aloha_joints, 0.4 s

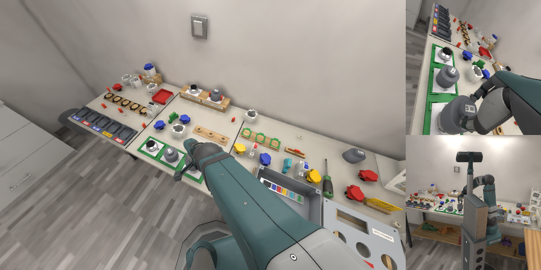R joints -98 5 120 18 0, -27 488 128, 0 0 -100, -14 99 0, 18, tips 15 23 124, 15 68 126, 7 44 63. Torso joints 492. Base. Head 76 55. Camera -43 243 633, 14 56 -82, 97 -24 0
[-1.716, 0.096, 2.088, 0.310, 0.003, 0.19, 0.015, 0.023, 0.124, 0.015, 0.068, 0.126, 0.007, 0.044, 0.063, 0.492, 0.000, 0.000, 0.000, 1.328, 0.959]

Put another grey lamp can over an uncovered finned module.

[-1.711, 0.142, 2.109, 0.243, -0.001, 0.03, 0.016, 0.038, 0.121, 0.017, 0.055, 0.122, 0.007, 0.044, 0.063, 0.492, 0.000, 0.000, 0.000, 1.327, 0.959]
